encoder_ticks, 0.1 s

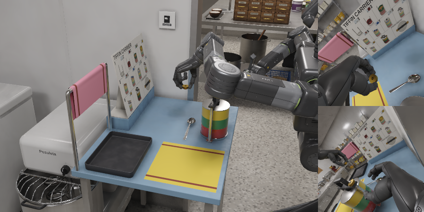R joints 15 93 -48 132 -110 -18 -100, 364 -198 988, 13 97 -21, 99 -13 0, 40, tips 15 20 124, 24 75 125, 6 74 125, -10 41 66, -21 39 59. L joints 107 20 -88 97 67 -87 79, 516 6 1066, 0 0 -100, -100 -1 0, 20, tips 15 -27 125, 24 -62 125, 6 -62 126, -10 -43 56, -22 -41 51. Torso joints 279. Base. Camera 234 1314 1642, 26 -85 -45, -96 -29 0
2221,3109,1505,3547,799,1840,908,40,15,20,124,24,75,125,6,74,125,-10,41,66,-21,39,59,3263,2272,1042,3156,2815,1062,2943,20,15,-27,125,24,-62,125,6,-62,126,-10,-43,56,-22,-41,51,279,0,0,2048

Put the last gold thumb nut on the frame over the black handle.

2221,3108,1505,3546,798,1840,908,40,15,20,124,24,75,125,6,74,125,-10,41,65,-21,39,59,3289,2267,1051,3194,2836,975,3050,6,15,-36,123,23,-58,124,6,-57,124,-10,-42,57,-21,-41,51,279,0,0,2048
